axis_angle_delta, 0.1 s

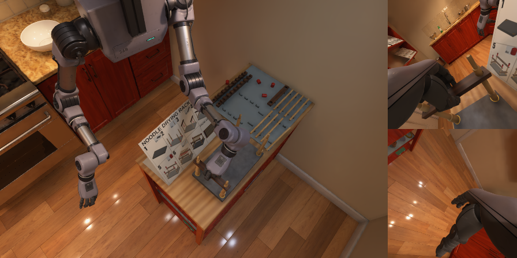R 299 -495 46, -40 -46 -79, 91 -8 -41, 96, tips 15 -12 123, 26 105 124, 5 106 125, -16 106 122, -40 102 103. L 593 13 175, 2 -14 -99, -21 97 -14, 22, tips 15 -28 124, 22 -65 125, 5 -65 125, -12 -43 56, -28 -40 51. Base. Camera 865 -268 1204, -42 29 -86, 57 82 0

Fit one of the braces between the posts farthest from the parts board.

right position: 0.0 0.0 0.0
left position: 0.0 0.0 -3.9; rotation: -0.20 -0.94 0.27 0.2; gripper: 0.8; thumb: 0.3 -2.7 -1.0; index: -0.1 1.3 -0.4; middle: 0.0 1.4 -0.6; ring: 0.0 0.0 0.0; little: 0.0 0.0 0.0
base: 0.0 0.0 0.0
